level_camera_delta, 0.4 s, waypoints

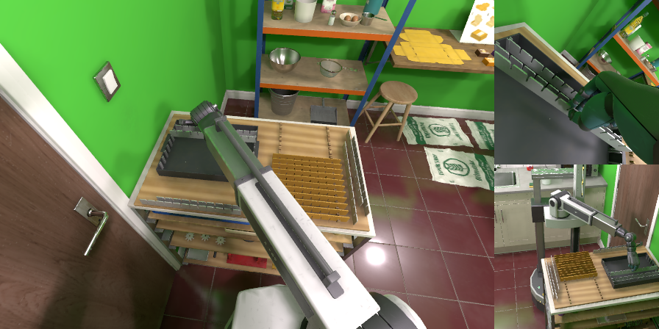R -134 710 682, 1 100 -1, 11 1 99, 0, tips 15 41 122, 24 54 121, 6 54 123, -8 28 64, -17 31 56. Base. Head 10 53. Camera 1669, 0 80 60, 100 0 0

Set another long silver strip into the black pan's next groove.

R501505500500500502500t502515493i498493497m500493497r500500498l500500501 B500500500
